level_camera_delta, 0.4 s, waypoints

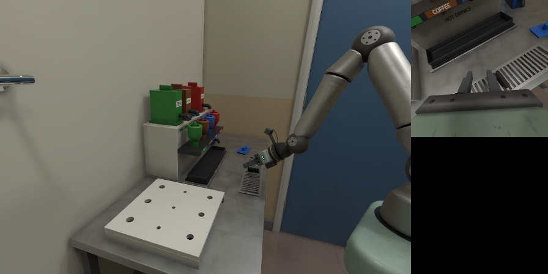R 198 370 767, -62 62 48, 68 11 73, 32. Base. Camera 437, 1 31 95, 100 -3 0

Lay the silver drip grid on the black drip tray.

R566506532510450492500
